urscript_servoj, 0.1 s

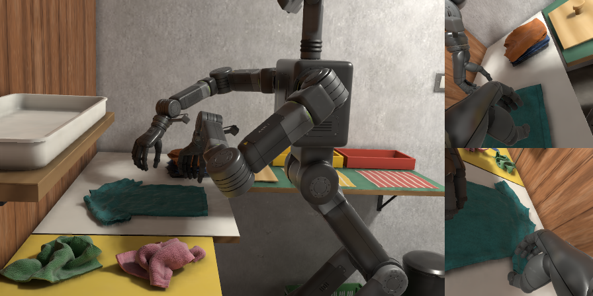R joints 86 55 -105 100 87 -35 -5, 490 -199 874, 0 0 -100, 65 76 0, 36, tips 15 22 124, 21 72 125, 4 72 125, -12 73 122, -28 75 110. L joints 51 20 -73 116 44 -71 18, 330 -79 871, 0 1 -100, -38 92 0, 36, tips 15 -21 124, 21 -72 125, 4 -72 125, -12 -73 122, -28 -74 110. Torso joints 313. Base. Camera 391 1409 1283, -9 -97 -20, -100 8 5
servoj([1.5062, 0.9560, -1.8360, 1.7392, 1.5123, -0.6045, -0.0900]) # right
rq_move(160) # right
set_thumb([0.015, 0.022, 0.124]) # right
set_index([0.021, 0.072, 0.125]) # right
set_middle([0.004, 0.072, 0.125]) # right
set_ring([-0.012, 0.073, 0.122]) # right
set_little([-0.028, 0.075, 0.110]) # right
servoj([0.8938, 0.3425, -1.2736, 2.0210, 0.7731, -1.2415, 0.3164]) # left
rq_move(160) # left
set_thumb([0.015, -0.021, 0.124]) # left
set_index([0.021, -0.072, 0.125]) # left
set_middle([0.004, -0.072, 0.125]) # left
set_ring([-0.012, -0.073, 0.122]) # left
set_little([-0.028, -0.074, 0.110]) # left
set_torso([0.313])
set_base([0.000, 0.000, 0.0000])

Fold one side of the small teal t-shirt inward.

servoj([1.4796, 0.9236, -1.7823, 1.6080, 1.7094, -0.6518, -0.3631]) # right
rq_move(162) # right
set_thumb([0.015, 0.022, 0.125]) # right
set_middle([0.004, 0.072, 0.126]) # right
set_ring([-0.012, 0.073, 0.121]) # right
servoj([0.9244, 0.2813, -1.2902, 1.9531, 0.8425, -1.2128, 0.2183]) # left
rq_move(158) # left
set_thumb([0.015, -0.021, 0.125]) # left
set_index([0.021, -0.073, 0.126]) # left
set_little([-0.028, -0.075, 0.110]) # left
set_base([0.000, 0.000, 0.0006])
